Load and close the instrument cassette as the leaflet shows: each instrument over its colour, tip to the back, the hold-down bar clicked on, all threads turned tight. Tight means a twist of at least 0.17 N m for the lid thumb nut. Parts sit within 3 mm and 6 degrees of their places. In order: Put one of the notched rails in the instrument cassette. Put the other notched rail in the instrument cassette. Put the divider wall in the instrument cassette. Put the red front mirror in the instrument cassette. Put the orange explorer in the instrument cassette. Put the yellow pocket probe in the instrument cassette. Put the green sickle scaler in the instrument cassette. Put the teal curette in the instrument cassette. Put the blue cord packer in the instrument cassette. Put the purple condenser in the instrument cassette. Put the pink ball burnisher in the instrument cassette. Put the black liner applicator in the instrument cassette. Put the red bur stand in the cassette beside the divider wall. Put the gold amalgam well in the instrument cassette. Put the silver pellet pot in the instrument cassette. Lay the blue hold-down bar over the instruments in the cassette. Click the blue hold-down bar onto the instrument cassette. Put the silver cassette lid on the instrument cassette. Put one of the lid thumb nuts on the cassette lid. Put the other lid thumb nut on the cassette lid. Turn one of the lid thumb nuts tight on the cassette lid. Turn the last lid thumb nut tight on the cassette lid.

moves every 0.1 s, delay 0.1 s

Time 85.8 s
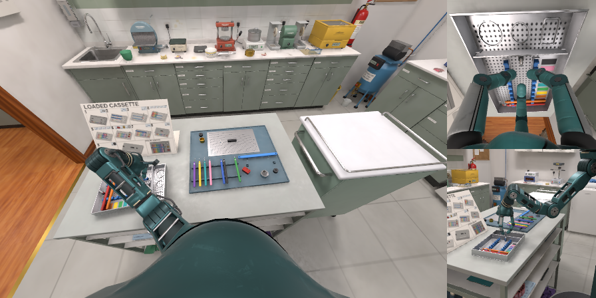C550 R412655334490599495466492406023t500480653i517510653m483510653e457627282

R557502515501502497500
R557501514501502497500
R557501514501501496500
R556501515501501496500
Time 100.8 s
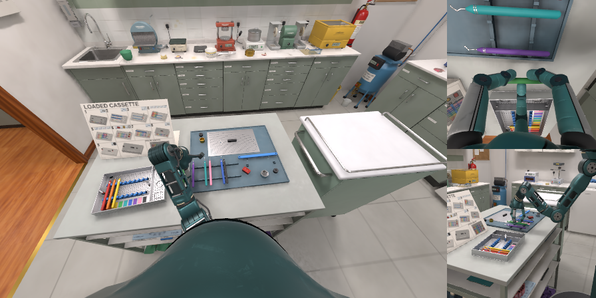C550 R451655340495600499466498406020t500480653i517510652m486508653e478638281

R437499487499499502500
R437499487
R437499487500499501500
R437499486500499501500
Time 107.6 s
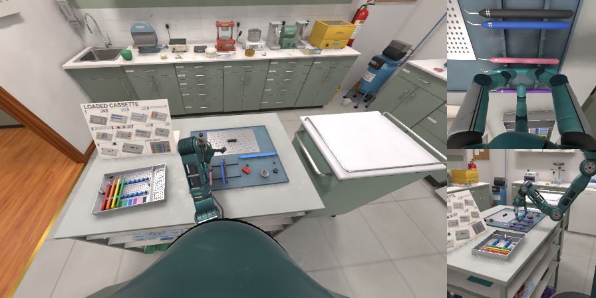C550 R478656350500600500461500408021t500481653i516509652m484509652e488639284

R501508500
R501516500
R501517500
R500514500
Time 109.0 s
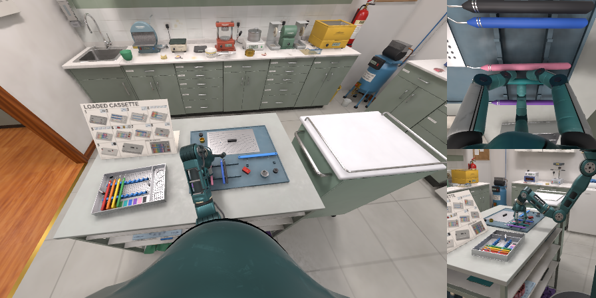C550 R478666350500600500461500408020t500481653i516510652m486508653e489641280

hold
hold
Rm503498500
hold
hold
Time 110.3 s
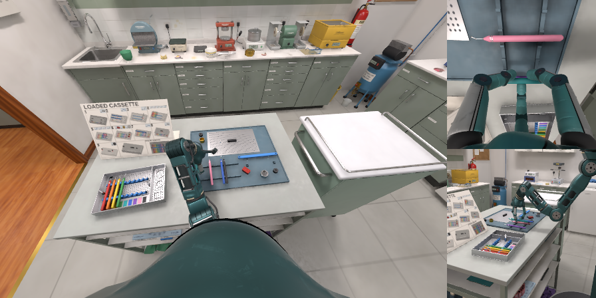C550 R462655346498600500462499407020t500481653i517510653m487508654e481638283

R439500485500498502500
R440501485
R440500484499499502500
R440500484499499502500
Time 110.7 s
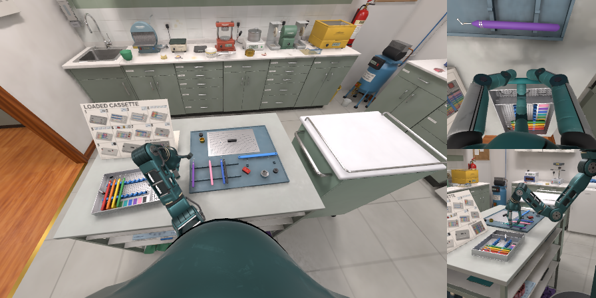C550 R439656340497600500464499407020t500481653i517510653m487508654e471635282

R440500485500498502500
R440500485500498502500
R440500484499498503500
R440500484
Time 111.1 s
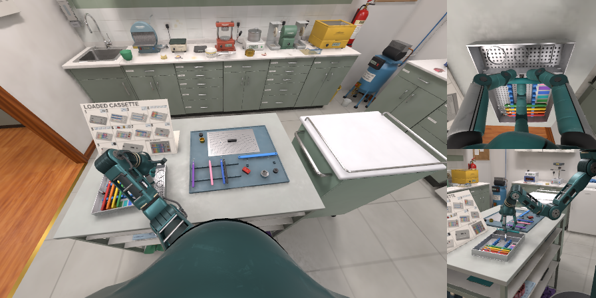C550 R409656332494600498467496406020t500481653i517510653m487508654e454626281

R442500485500499502500
R452499487500499502500
R464499491500499502500
R481499496
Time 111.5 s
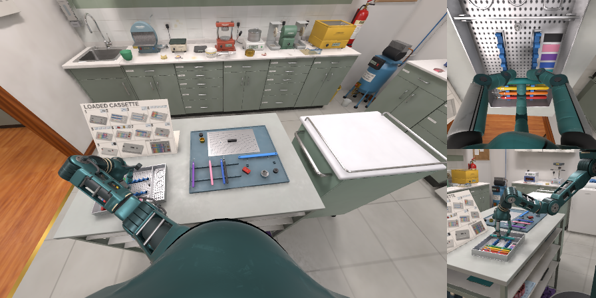C550 R388656327493600498468496405020t500481653i517510653m487508654e442615280

R495499499
hold
R501500500500500501500
hold
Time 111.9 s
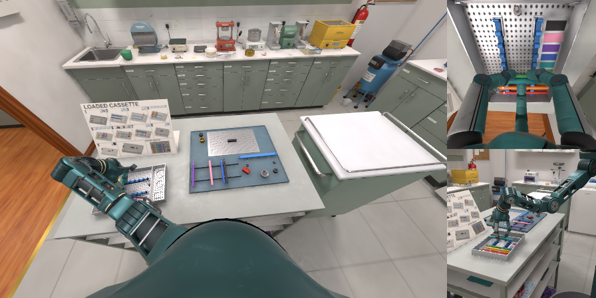C550 R386655327491600498468495405020t500481653i517510653m487508654e441614279

R500501500
R500507500
R500513500
R500516500
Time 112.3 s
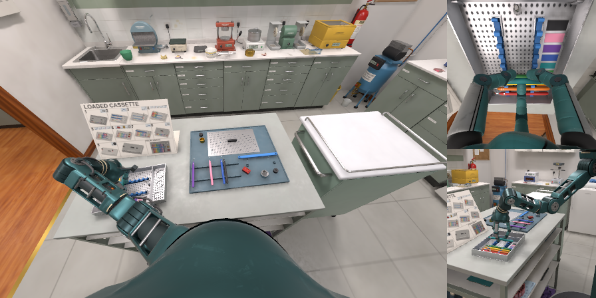C550 R386658327491600498468495405020t500481653i517510653m487508654e441615279

R501516500
R501513500501500501500
R500509500
R500504500
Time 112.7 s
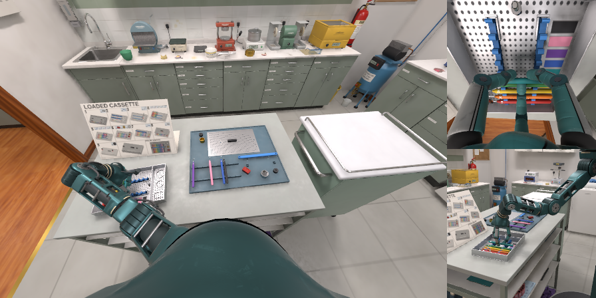C550 R386664327491600499468496405020t500481653i517510653m487508654e442617278

R500501500
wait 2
Rm502499499
Rm501500500
Rt500499500m499500500
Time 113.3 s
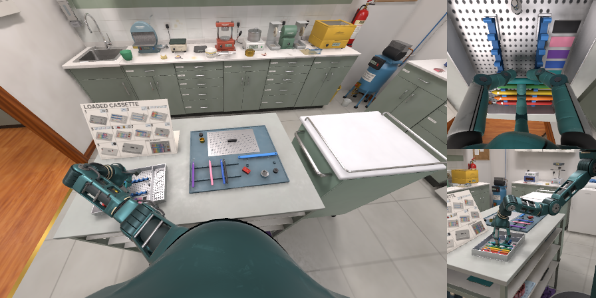C550 R386665327490600499468496405020t500481653i517510653m487508654e443617278

Rt500498500i501501500m499501500
Rt500497500i502501500m498501500
Rt500497500i503502500m497502500
Rt500497500i504502500m496502500
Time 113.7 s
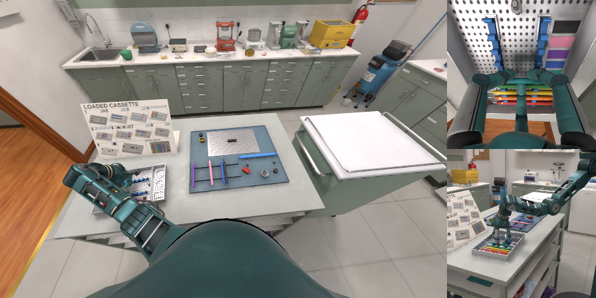C550 R386665327490600499468496405023t500478653i518510653m486508654e443617278

Rm496503500
Rt500501500m495503500
Rt500501500m495503501
R500501500i502501501
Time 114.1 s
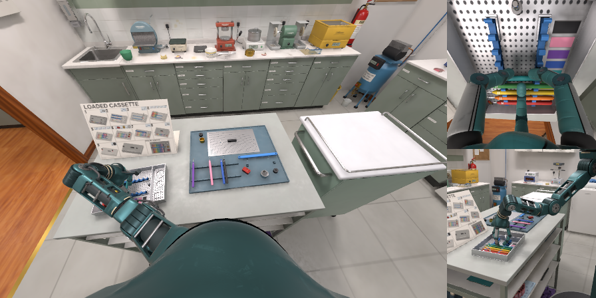C550 R386664327490600499469496405027t500477653i520512652m483510653e442617278

R501501500i502501501
Rm496502502
R501500500m496502502
R501497500i499500500
R500490500i498499500
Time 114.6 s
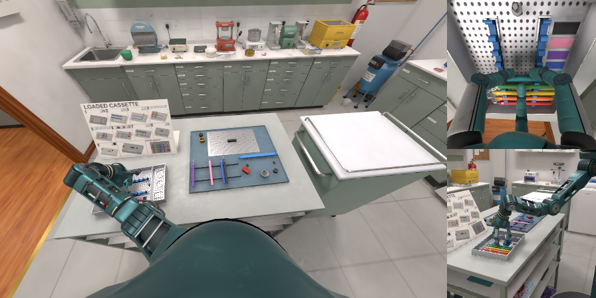C550 R387664327490600499469496405029t500477653i522512653m482510654e443618278

R500483500
R500487500m499501499
R500495500t500501500m500500498
Rm501499498
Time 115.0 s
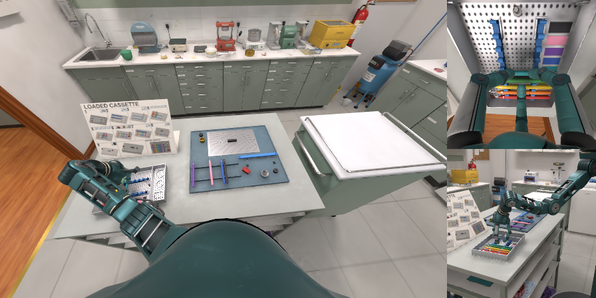C550 R387659327490600499469496405030t500477653i520512653m479512655e442617279

hold
R500499500t500503500i497498500m503498500
R500493500t500504499i495497498m505497498
R502488501t500502500i497499500m502499500
R513489503500500499500m501499500
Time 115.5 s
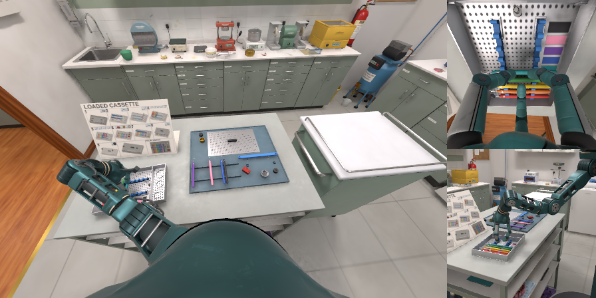C550 R387658327490600499468496405024t500480653i518510653m482510653e442616279

R527494506i501500500
R544498510500501499500
R557500513500501498500
R562501515500501498500
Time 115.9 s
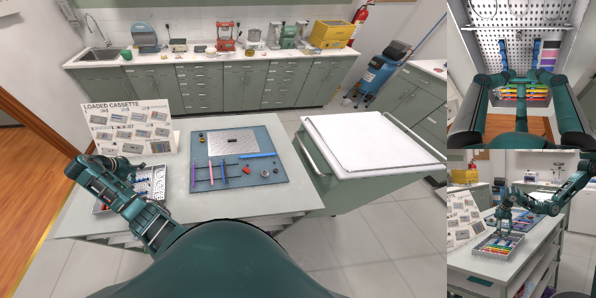C550 R398655329491600499468496405022t500480653i517510652m483510653e449622280

R563501515499502498500
R563501515499502498500
R563501514500501498500
R563501514500501498500
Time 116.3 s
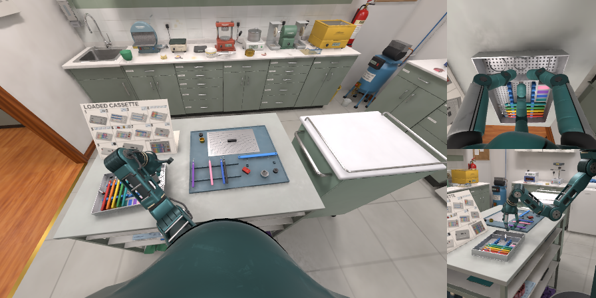C550 R425655336493600499466497406022t500480653i517510652m483510653e463632281

R562501515500502498500
R562501515500502498500
R563501515501501497500
R563501515501501497500
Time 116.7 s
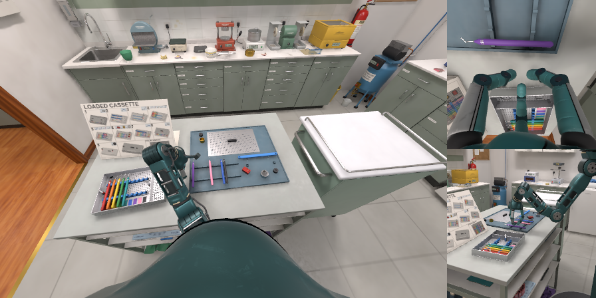C550 R453655342495600499463497407022t500480653i517510652m483510653e477638282

R562501514500502498500
R562501514500502498500
R560501514
R551501512500501498500
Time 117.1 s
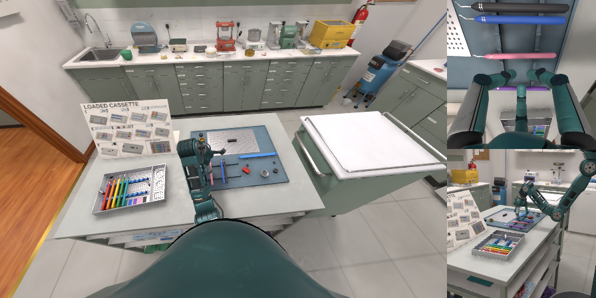C550 R481656348498600499461499408022t500480653i517510652m483510653e489640283

R537500509
R519500505
R506500501
hold
